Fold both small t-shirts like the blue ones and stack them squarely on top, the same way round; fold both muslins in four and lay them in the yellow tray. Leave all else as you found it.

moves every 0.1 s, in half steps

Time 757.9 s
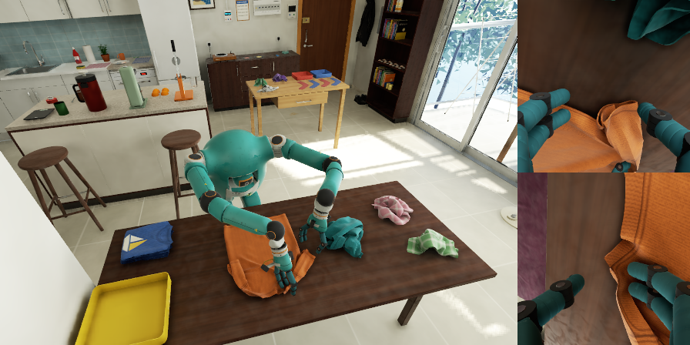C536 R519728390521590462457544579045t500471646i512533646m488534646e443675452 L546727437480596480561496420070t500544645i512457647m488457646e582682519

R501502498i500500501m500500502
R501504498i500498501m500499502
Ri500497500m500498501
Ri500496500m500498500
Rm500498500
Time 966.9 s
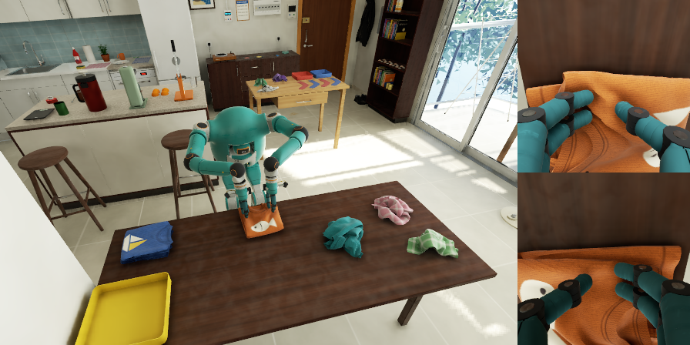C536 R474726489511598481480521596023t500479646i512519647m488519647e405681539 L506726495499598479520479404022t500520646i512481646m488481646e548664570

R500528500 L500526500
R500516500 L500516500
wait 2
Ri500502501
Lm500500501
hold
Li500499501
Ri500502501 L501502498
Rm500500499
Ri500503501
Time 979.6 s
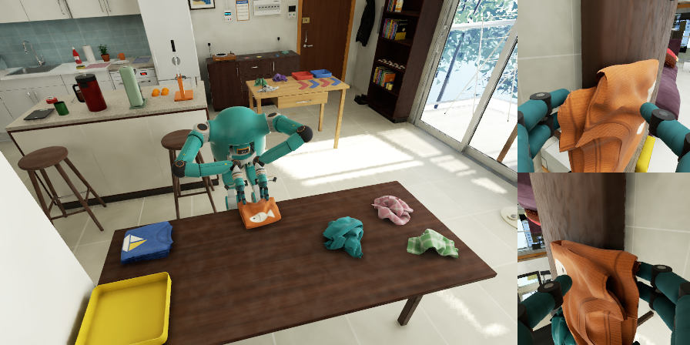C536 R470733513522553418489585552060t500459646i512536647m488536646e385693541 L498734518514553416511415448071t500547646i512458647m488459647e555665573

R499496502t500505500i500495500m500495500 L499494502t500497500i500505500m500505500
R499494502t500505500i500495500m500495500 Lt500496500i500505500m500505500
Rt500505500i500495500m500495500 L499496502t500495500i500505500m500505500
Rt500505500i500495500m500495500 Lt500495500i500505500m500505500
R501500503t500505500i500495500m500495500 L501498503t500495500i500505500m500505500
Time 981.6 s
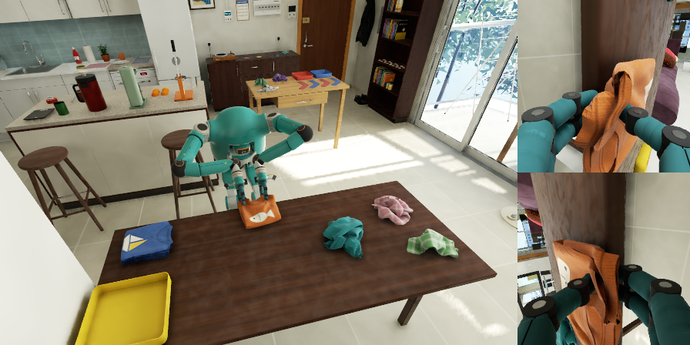C536 R469732515522553418489585552006t500487647i512510648m488511647e385693541 L498732520514553416511415448015t500519646i512488647m488487647e555664573

R500504500t500503499i500492499m500494500 Lt500495500i500506500m500505500
Rt500503498m500493499 L501502503t500494500i500507500m500506500
Ri500497499m500491499 L499504502t500494500i500507499m500506500
R500502500m500491498 Lt500494500i500508499m500506500
Rt500509497i500493498m500495498 Lt500497499i500508498m500507499
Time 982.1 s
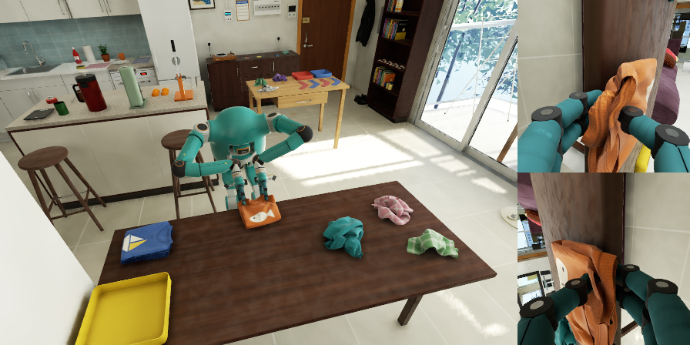C536 R469733515522553418489585552006t500485647i512509648m488506648e385693541 L498733520514553416511415448006t500516647i512493648m488492648e555664573

Rt500514495i500489496m500493496 Lm500508499
Rt500519492i500485494m500490494 Lt500493497i500506497m500505498
Rt500519492m500488494 Lt500487495i500509496m500507496
Lt500482493i500512494m500510494
Ri500487494 Lt500481492i500513493m500511494
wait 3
R502474492505502503500 L502474492507498499500t500483493i500514494e502470508
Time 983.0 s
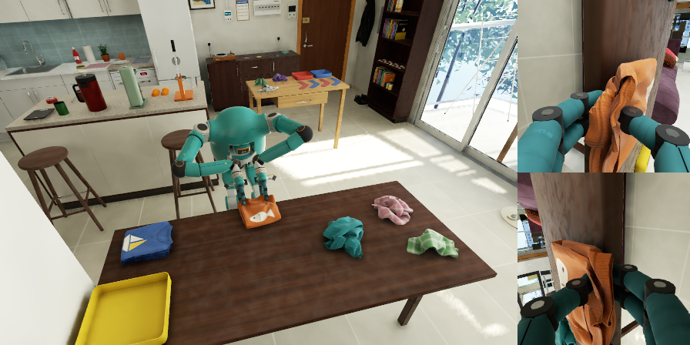C536 R469733515522553418489585552004t500485647i512507648m488506647e385693541 L498733520514553416511415448004t500515646i512494648m488494647e555664573

R504446484511504506500 L504446484512496500500e507446516
R504432480513506505500 L504434480513496501500e507442520
R503436479515506506500 L503438481517496502500e509452521
R503434479519504506500 L502434480521498503500e508450523
R502434480526502507500 L501436482528500504500e507450524
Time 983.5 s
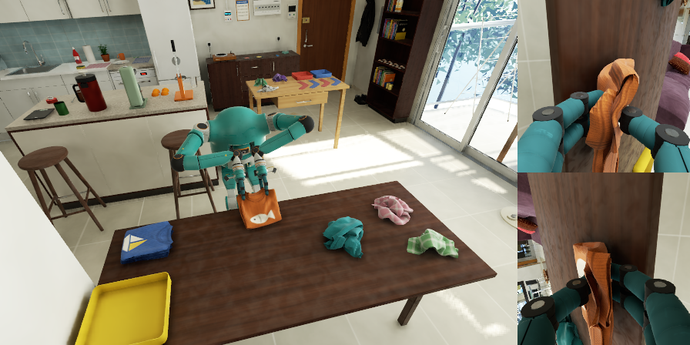C536 R470717510516564425487577563004t500486647i512507648m488506647e388681540 L499717516516564425513423437004t500515646i512494648m488494647e557651578

R500436484531502506500 L500436484531500506500e504454523
R500436484531500506500 L501436485530500507500e498464517
R502436483531500506500 L501436485530500507500e495468513
R501438485531502506500 L500440484530500507500
R500442491527506506500t500518492 L499442486527506506500
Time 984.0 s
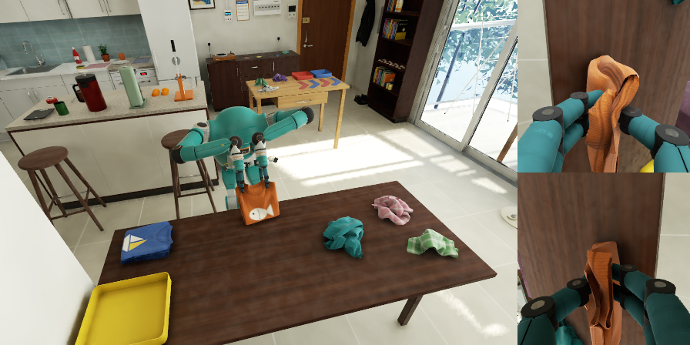C536 R470700506511584446483555582003t500486647i512507648m488507647e391669540 L499700512511583446517445419004t500514646i512493648m488494647e556641582

R496450498523510504500 L499450490523510504500
R496454503521512503500 L499452490521512503500
R496452503521512503500e524458506 L497452489521512503500
R497452501521514503500e524444511 L497454489521512503500
R496454503520514502500e523442513 L497456489521514503500
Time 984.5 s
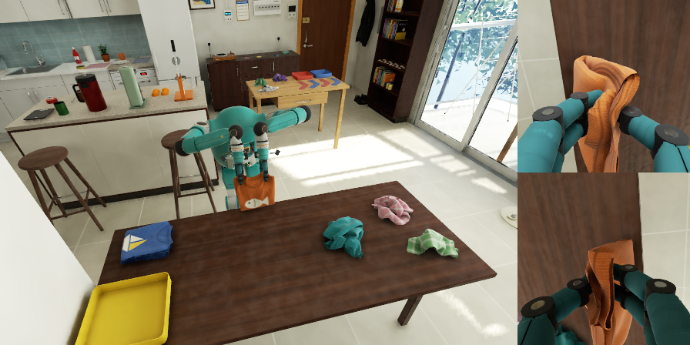C536 R469687507504593464491536593003t500487647i512507648m488507648e398658541 L498687509504593463510463407004t500514646i512493648m488494647e551639581

R498468508513522501500e518454512 L497468489516522500500
R501476514507530499500e517462511 L495476488507530499500
R501486519505532498500e512466511 L496488486505534498500
R502486517505532498500e514464512 L494488485505534498500
R502486517505534498500e515462515 L493488484505532498500
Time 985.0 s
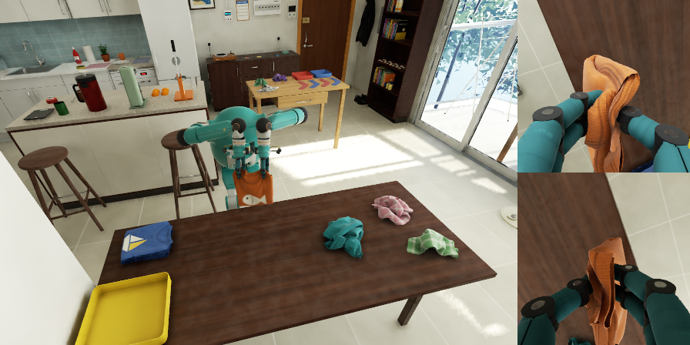C536 R469681510497596473515527595003t500487647i512507648m488507648e402647544 L497681506496596473484473405004t500514646i512493648m488494647e547639578

R502486517505534498500e515466515 L492486486505532498500
R502484517504534497500e515466515 L494486485504534500500
R501484519505534498500e514476512 L494484485504534500500
R501486519505534498500 L494486485505534498500
R503488515505530498500 L493488487504532497500
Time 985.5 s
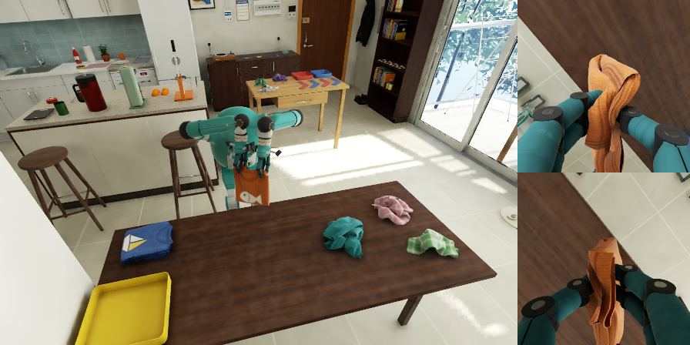C536 R470677516490598480545522587003t500487647i512507648m488507648e406640548 L495677502490598480455478413003t500514646i512493648m488494647e540641575

R501490510503518499500 L495492493503520499500
hold
hold
hold
hold
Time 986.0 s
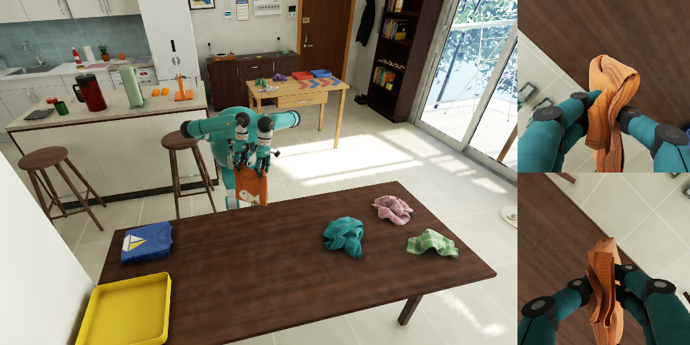C536 R470676517489598482552521583003t500487647i512507648m488507648e407639548 L494676501488598483448479417003t500514646i512493648m488494647e537642574

hold
R500500500500502500500
hold
hold
hold
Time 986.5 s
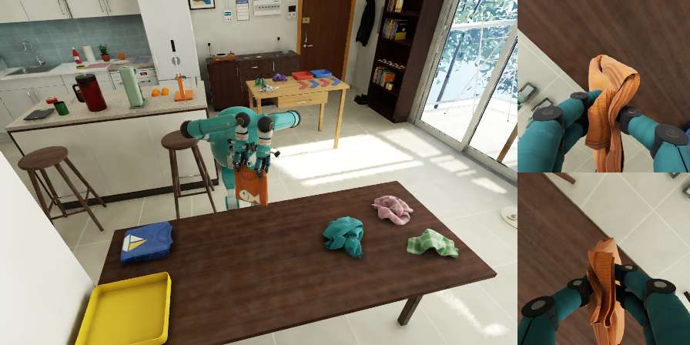C536 R470676517489598482552521583003t500487647i512507648m488507648e408639548 L494677501489598482448479417003t500514646i512493648m488494647e537642574

hold
hold
hold
hold
hold
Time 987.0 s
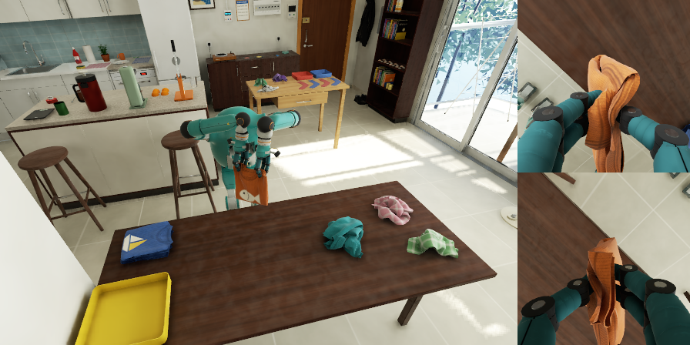C536 R470676517489598482552521583003t500487647i512507648m488507648e408639548 L494676501489598482448479417003t500514646i512493648m488494647e537642574

hold
hold
hold
hold
hold
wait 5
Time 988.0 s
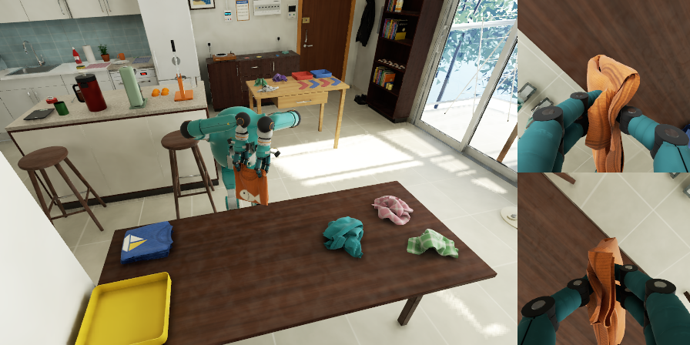C536 R470676517489598482552521583003t500487647i512507648m488507648e408639548 L494676501489598482448479417003t500514646i512493648m488494647e537642574

B502500498
B507499491
B516498480
B525498468
B533497458
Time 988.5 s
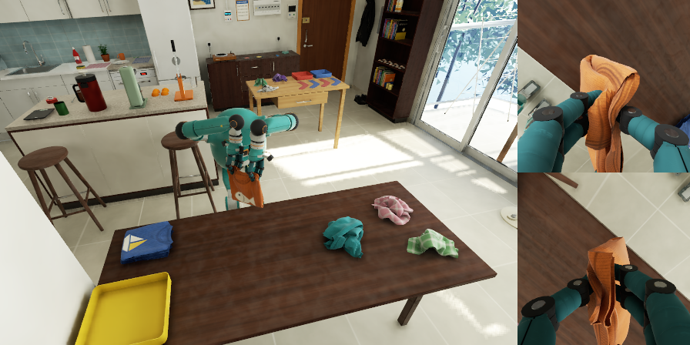C536 R461676509488598483558521579003t500487647i512507648m488507648e402639545 L484676491487598483442479421003t500514646i512493648m488494647e534642563

B541495448
B547494440
B552493433
B556492428
B559491424
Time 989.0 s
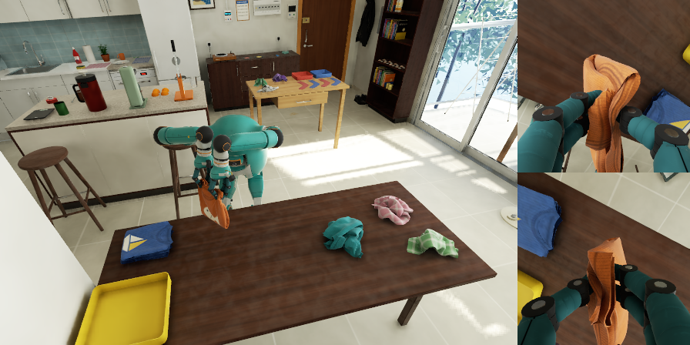C536 R425676484484598486575521562003t500487647i512507648m488507648e379639534 L444676461484598487425479437003t500514646i512493648m488494647e511642521

B561491421
B562491420
B560491422
B558491425
B555492429
